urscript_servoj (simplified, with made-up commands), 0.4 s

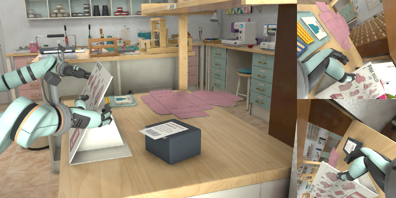R joints -1 33 8 116 90 -48 93, 473 -261 959, 41 90 13, 79 -28 -55, 40, tips 13 13 105, 18 66 105, 3 66 105. L joints 19 30 6 94 108 -67 81, 541 224 958, 15 -98 13, -84 -5 54, 40, tips 12 -13 104, 18 -66 105, 4 -65 105. Torso joints 251. Base. Camera 338 -920 1142, 37 89 -26, 92 -39 -3
right: servoj([-0.0190, 0.5741, 0.1421, 2.0204, 1.5780, -0.8299, 1.6220])
right: rq_move(129)
right: set_thumb([0.013, 0.013, 0.105])
right: set_index([0.018, 0.066, 0.105])
right: set_middle([0.003, 0.066, 0.105])
left: servoj([0.3312, 0.5207, 0.1053, 1.6327, 1.8874, -1.1622, 1.4167])
left: rq_move(128)
left: set_thumb([0.012, -0.013, 0.104])
left: set_index([0.018, -0.066, 0.105])
left: set_middle([0.004, -0.065, 0.105])
set_torso([0.251])
set_base([0.000, 0.000, 0.0000])

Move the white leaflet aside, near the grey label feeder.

right: servoj([-0.0378, 0.7027, 0.1113, 2.0890, 1.5667, -0.6939, 1.6632])
right: rq_move(128)
right: set_index([0.018, 0.066, 0.106])
right: set_middle([0.003, 0.065, 0.105])
left: servoj([0.3259, 0.6388, 0.0448, 1.7163, 1.9284, -1.0377, 1.4258])
set_torso([0.208])
